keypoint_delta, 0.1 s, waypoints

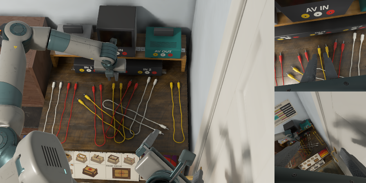R 80 850 390, 22 69 69, 73 36 -58, 128. L -127 1427 1034, 1 97 25, 100 0 -4, 20. Base. Camera 1527, -1 83 56, 100 1 0

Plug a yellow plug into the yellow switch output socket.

R501500500500501499500500499 L496526514500499502500499501 B500500500
